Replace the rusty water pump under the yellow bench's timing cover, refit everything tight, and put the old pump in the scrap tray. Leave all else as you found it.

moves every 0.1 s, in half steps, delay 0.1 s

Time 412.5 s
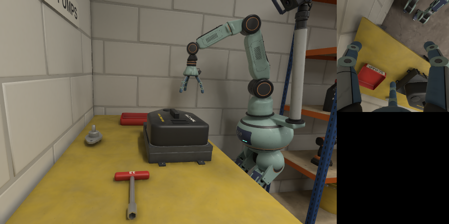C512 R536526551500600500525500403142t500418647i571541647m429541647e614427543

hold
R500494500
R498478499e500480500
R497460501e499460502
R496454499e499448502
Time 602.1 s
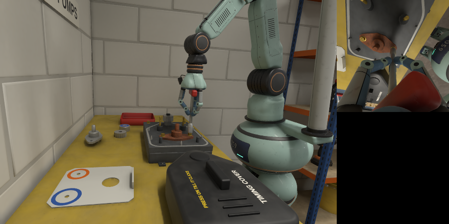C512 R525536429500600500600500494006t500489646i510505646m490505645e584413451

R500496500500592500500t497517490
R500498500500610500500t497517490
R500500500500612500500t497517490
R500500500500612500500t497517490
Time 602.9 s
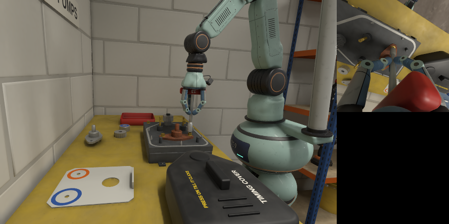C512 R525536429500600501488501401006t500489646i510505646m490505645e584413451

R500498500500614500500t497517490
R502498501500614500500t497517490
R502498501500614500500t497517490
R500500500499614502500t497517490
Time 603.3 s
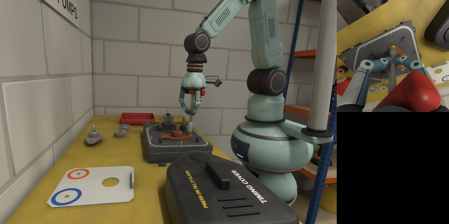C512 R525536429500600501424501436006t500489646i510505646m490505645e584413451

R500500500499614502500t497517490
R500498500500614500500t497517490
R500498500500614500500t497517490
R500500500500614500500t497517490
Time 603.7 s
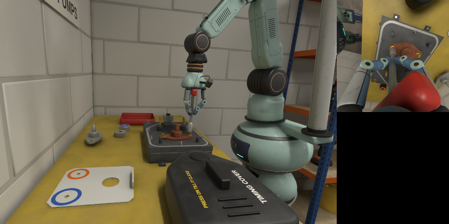C512 R525536429500600501404500527006t500489646i510505646m490505645e584413451

R502500501500614500500t497517490
R502498501499614502500t497517490
R500498500499614502500t497517490
R500498500500614500500t497517490
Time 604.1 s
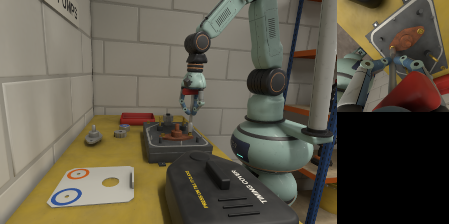C512 R525536429500600500458500591006t500489646i510505646m490505645e584413451

R500500500500614500500t497517490
R501500498500612500500t497517490m519488487
R501498498500606500500t497517490
R500498500500566500500t497517490
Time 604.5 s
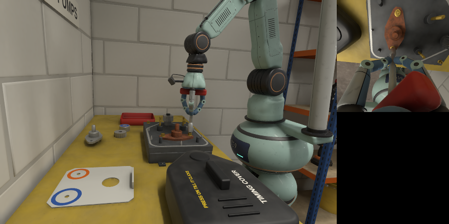C512 R525536429500600501540499591006t500489646i510505646m490505646e584413451

R500498500500522500500t497517490
Rt497517490
Rt497517490
R500500500t497517490
R498502499t497517490
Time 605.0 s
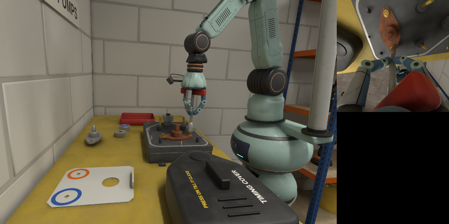C512 R525536429500600501549499587006t500489646i510505646m490505646e584413451

R498504499t497517490i479486483
Rt497517490
R500502500t497517490
R500504500t497517490
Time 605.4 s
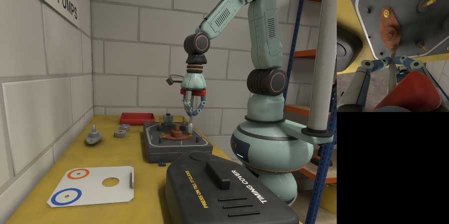C512 R525537429501600501549499587006t500489646i510505646m490505646e583414451

R500506500t497517490
R500508500t497517490
R500508500t497517490
Rt497517490
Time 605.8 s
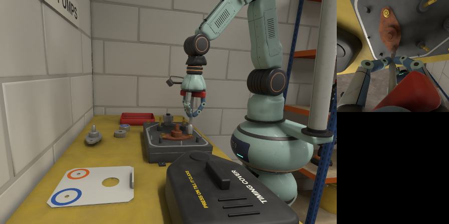C512 R525538429501600501549499587006t500489646i510505646m490505646e582414450

Rt497517490
Rt497517490
R500498500499500502500t497517490
Rt497517490
Rt497517490
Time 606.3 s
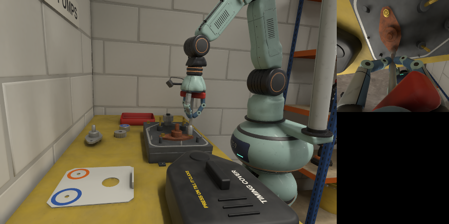C512 R525539429500600500549499587006t500489645i510505646m490505646e582414450

R500498500500494500500t497517490
R500500500500454500500t497517490
R500500500500412500500t497517490
R500500500500396500500t497517490
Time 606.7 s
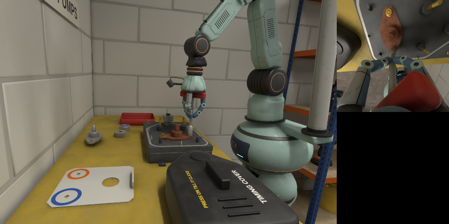C512 R525539429500600500535500594006t500489645i510505646m490505646e582414450

R500500500500392500500t497517490
R500500500500390500500t497517490
R500500500500390500500t497517490
R500500500500390500500t497517490
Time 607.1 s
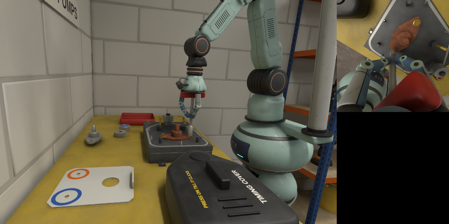C512 R525539429500600500448500585006t500489646i510505646m490505646e582414450

R500500500500390500500t497517490
R500500500500390500500t497517490
R499500502500390500500t497517490
R499500502500392500500t497517490
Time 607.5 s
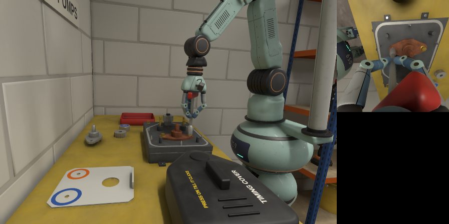C512 R525539429500600500402500519006t500489646i510505646m490505646e582414450

R500500500500390500500t497517490
R500498500502390501500t497517490
R500498500502390501500t497517490
R499500502500392500500t497517490
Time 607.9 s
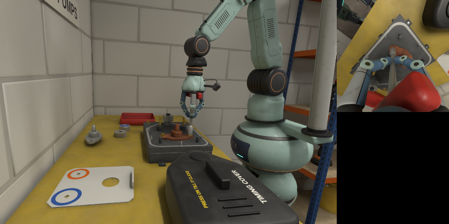C512 R525539429500600501420500440006t500489646i510504646m490505645e582414450

R499500502500390500500t497517490
R498498499500390500500t497517490
R498498499502390501500t497517490
R499500502502390501500t497517490
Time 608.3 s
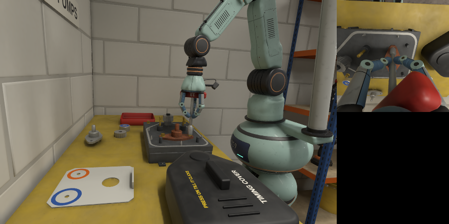C512 R525539429500600500490500401006t500489646i510504646m490505645e582414450

R499498502500390500500t497517490
R498498499500390500500t497517490
R498500499502390501500t497517490
R500498500502390501500t497517490
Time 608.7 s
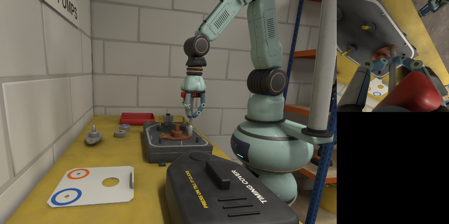C512 R525539429501600500567500426006t500489646i510505646m490505645e582414450

R500498500500390500500t497517490
R500500500500390500500t497517490
R500498500500402500500t497517490
R500492500499456502500t497517490
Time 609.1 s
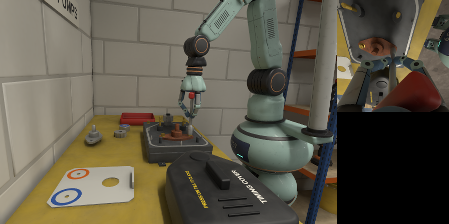C512 R525539429501600501600499498006t500489646i510505646m490505646e582414450

R499486502499510502500t497517490
R500482500500526500500t497517490
R498484499500526500500t497517490
R500492500500556500500t497517490
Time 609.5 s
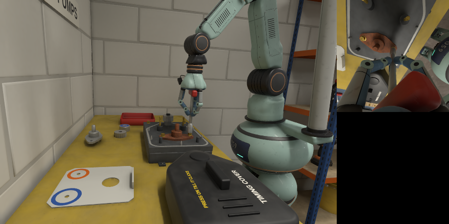C512 R525536429500600500600500497006t500489646i510505646m490505646e584413451

R503498499500590500500t497517490
R501500498500604500500t497517490
R500498500500608500500t497517490
R499498502500608500500t497517490i479487483
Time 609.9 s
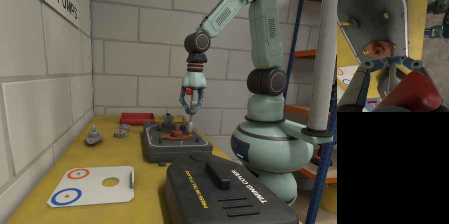C512 R525535429500600500577500436006t500489646i510505646m490505646e584413451

R500500500500608500500t497517490
R500500500500610500500t497517490
R500500500500610500500t497517490
R500498500500608500500t497517490
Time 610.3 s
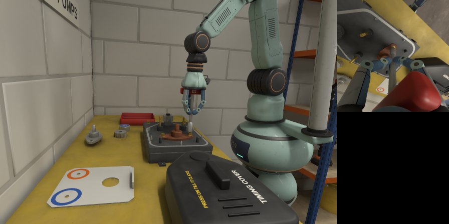C512 R525535429500600501505501400006t500489646i510505646m490505646e584413451

R500498500500608500500t497517490
R500498500500608500500t497517490
R500500500500608500500t497517490
R502500501499608502500t497517490
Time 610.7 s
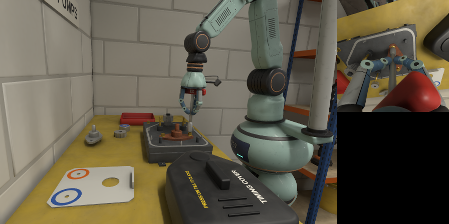C512 R525535429500600501430501428006t500489646i510505646m490505646e584413451

R501498503499610502500t497517490
R499498502498610499500t497517490
R500500500498608499500t497517490
R500500500500608500500t497517490
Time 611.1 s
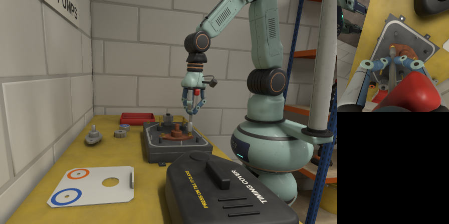C512 R525536429500600500400500503006t500489646i510505646m490505646e584413451

R501498498500608500500t497517490
R501498498500610500500t497517490
R502498501500602500500t497517490
R502500501500562500500t497517490
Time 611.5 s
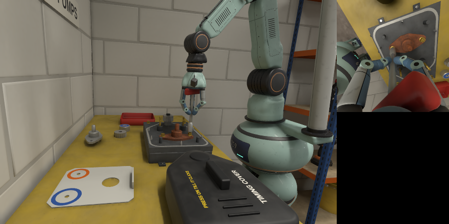C512 R525536429500600500434500575006t500489646i510505646m490505646e584413451

R500500500500522500500t497517490
Rt497517490
Rt497517490
Rt497517490
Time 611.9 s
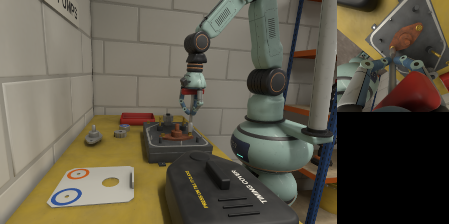C512 R525536429501600500449500586006t500489646i510505646m490505646e584413451

R500500500t497517490
R500504500t497517490
R500508500t497517490
R498508499t497517490
R498506499t497517490
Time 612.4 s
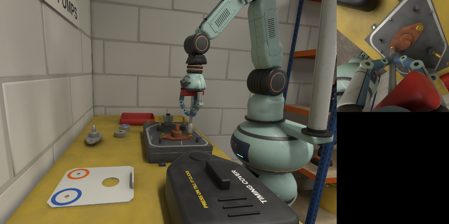C512 R525537429501600500449500586006t500489646i510504646m490505646e583414451

R500506500t497517490
Rt497517490i479487484
Rt497517490
Rt497517490
